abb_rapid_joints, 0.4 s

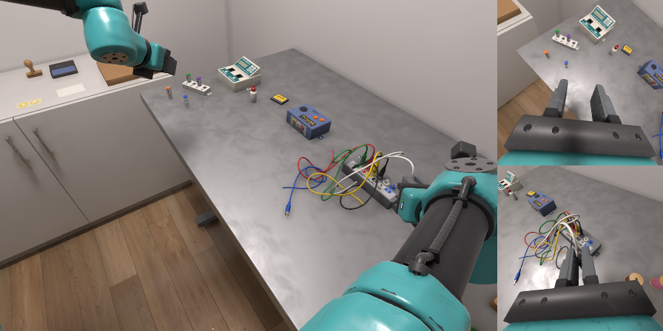R joints -1 60 42 40 38 104, 931 -176 149, 66 60 -45, 69 -72 4, 10. L joints 8 27 83 110 -32 65, 727 428 231, 65 41 -64, 53 -85 0, 40. Camera 466 -251 567, 44 55 -72, 78 -63 0
T_ROB_R: MoveAbsJ [-0.9,60.0,42.2,40.2,38.4,104.1], vmax, fine, tool0;
T_ROB_R: g_MoveTo 9.6;
T_ROB_L: MoveAbsJ [8.3,26.9,83.0,110.4,-32.4,64.9], vmax, fine, tool0;
T_ROB_L: g_MoveTo 40.4;

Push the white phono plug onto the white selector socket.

T_ROB_R: MoveAbsJ [-0.4,72.4,26.2,54.4,28.7,95.1], vmax, fine, tool0;
T_ROB_R: g_MoveTo 0.0;
T_ROB_L: MoveAbsJ [8.4,26.9,83.0,110.5,-32.3,64.8], vmax, fine, tool0;
